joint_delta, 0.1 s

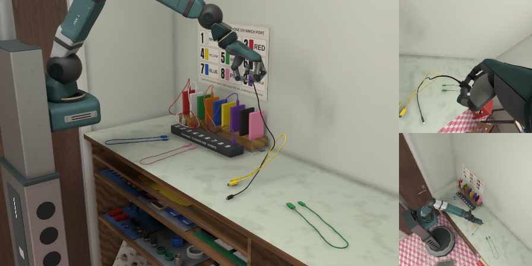R joints 50 22 95 24 3, 467 -461 390, 4 0 -100, 61 -79 2, 5, tips 17 33 106, 19 60 108, 7 45 63. Torso joints 741. Base. Camera -550 -1573 732, 56 76 -32, 80 -60 -1

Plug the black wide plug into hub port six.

R495477448574489495t500503499i501496498m500500501 B500500500
